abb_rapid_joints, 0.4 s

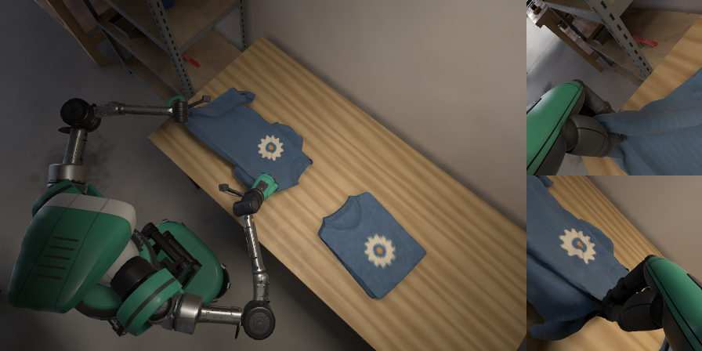R joints 87 60 -70 116 55 -68 47, 568 -170 946, 13 2 -99, 97 20 14, 0, tips 14 42 124, 22 51 126, 5 51 126, -13 47 121, -27 49 109. L joints 113 44 -99 94 65 -106 117, 580 272 944, 2 0 -100, -32 -95 -1, 0, tips 18 -41 124, 22 -53 126, 4 -47 125, -12 -47 122, -28 -49 109. Torso joints 190. Base. Camera 329 -389 2077, 23 21 -95, 68 -73 0
T_ROB_R: MoveAbsJ [86.9,59.6,-70.0,116.3,55.1,-67.8,47.0], vmax, fine, tool0;
T_ROB_R: g_MoveTo 0.0;
T_ROB_R: Set_thumb [14.2,42.2,124.2];
T_ROB_R: Set_index [22.1,51.2,126.0];
T_ROB_R: Set_middle [4.5,51.3,126.4];
T_ROB_R: Set_ring [-12.6,47.3,121.1];
T_ROB_R: Set_little [-27.2,49.2,109.3];
T_ROB_L: MoveAbsJ [112.8,44.5,-99.4,94.1,64.7,-105.6,116.6], vmax, fine, tool0;
T_ROB_L: g_MoveTo 0.0;
T_ROB_L: Set_thumb [17.5,-40.6,124.5];
T_ROB_L: Set_index [22.3,-53.0,126.5];
T_ROB_L: Set_middle [4.4,-47.0,124.6];
T_ROB_L: Set_ring [-12.5,-47.3,121.8];
T_ROB_L: Set_little [-28.0,-49.0,108.7];
Set_torso [189.7];
Set_base [0.0,0.0,0.0];

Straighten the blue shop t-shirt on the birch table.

T_ROB_R: MoveAbsJ [84.0,61.8,-71.5,122.3,58.1,-73.2,50.1], vmax, fine, tool0;
T_ROB_R: Set_thumb [21.7,86.3,94.9];
T_ROB_R: Set_index [17.6,23.3,111.0];
T_ROB_R: Set_middle [5.1,35.0,117.2];
T_ROB_R: Set_little [-27.5,49.4,109.3];
T_ROB_L: MoveAbsJ [108.8,53.9,-97.5,102.0,73.5,-102.1,125.6], vmax, fine, tool0;
T_ROB_L: Set_thumb [22.3,-85.6,95.7];
T_ROB_L: Set_index [17.8,-23.0,110.8];
T_ROB_L: Set_middle [5.5,-35.9,118.1];
Set_base [-0.1,0.0,0.0];
